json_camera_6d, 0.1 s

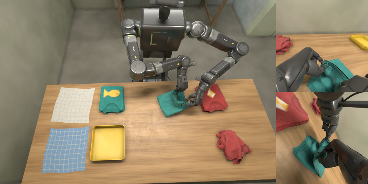R 289 -16 1067, -25 50 83, 37 84 -40, 0, tips 15 39 124, 16 55 125, 7 45 63, -10 43 56, -22 42 51. L 330 79 1024, -65 39 66, -12 -90 42, 0, tips 16 -39 123, 17 -56 124, 7 -45 63, -10 -43 56, -22 -42 51. Base. Camera 1074, -1 -42 -91
{"right": {"position": [0.289, -0.016, 1.067], "rotation": [0.894, -0.207, 0.397, 0.370, 0.841, -0.395], "gripper": 0.000, "thumb": [0.015, 0.039, 0.124], "index": [0.016, 0.055, 0.125], "middle": [0.007, 0.045, 0.063], "ring": [-0.010, 0.043, 0.056], "little": [-0.022, 0.042, 0.051]}, "left": {"position": [0.330, 0.079, 1.024], "rotation": [-0.755, -0.195, -0.626, -0.117, -0.899, 0.422], "gripper": 0.000, "thumb": [0.016, -0.039, 0.123], "index": [0.017, -0.056, 0.124], "middle": [0.007, -0.045, 0.063], "ring": [-0.010, -0.043, 0.056], "little": [-0.022, -0.042, 0.051]}, "base": [0.000, 0.000, 0.000]}

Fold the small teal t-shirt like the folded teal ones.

{"right": {"position": [0.295, -0.014, 1.075], "rotation": [0.891, -0.201, 0.406, 0.369, 0.842, -0.393], "gripper": 0.000, "thumb": [0.016, 0.049, 0.121], "index": [0.018, 0.046, 0.122], "middle": [0.007, 0.045, 0.063], "ring": [-0.010, 0.042, 0.056], "little": [-0.022, 0.042, 0.051]}, "left": {"position": [0.336, 0.080, 1.031], "rotation": [-0.747, -0.201, -0.634, -0.118, -0.898, 0.424], "gripper": 0.000, "thumb": [0.016, -0.045, 0.121], "index": [0.018, -0.050, 0.122], "middle": [0.006, -0.045, 0.063], "ring": [-0.011, -0.043, 0.056], "little": [-0.022, -0.042, 0.051]}, "base": [0.000, 0.000, 0.000]}
